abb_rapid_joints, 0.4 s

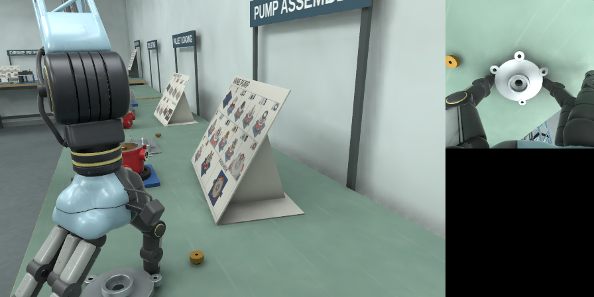R joints 35 55 -36 88 39 49 67, 461 -640 24, 1 -1 -100, -88 -47 0, 97, tips 0 -64 176, 30 124 157, 0 56 178, -30 124 157. Torso joints 528. Base. Camera 438 -1063 338, 40 87 -28, 91 -42 -2
MoveAbsJ [34.9,55.3,-35.7,87.9,39.3,49.1,67.1], vmax, fine, tool0;
g_MoveTo 96.7;
Set_thumb [0.0,-64.0,175.5];
Set_index [30.3,124.2,157.4];
Set_middle [0.0,56.0,177.9];
Set_ring [-30.3,124.2,157.2];
Set_torso [527.7];
Set_base [0.0,0.0,0.0];

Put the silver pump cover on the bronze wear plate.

g_MoveTo 77.0;
Set_thumb [0.0,-51.1,175.8];
Set_index [30.3,112.3,166.7];
Set_middle [0.0,37.9,177.0];
Set_ring [-30.3,111.8,167.0];
Set_base [-0.2,0.0,0.0];
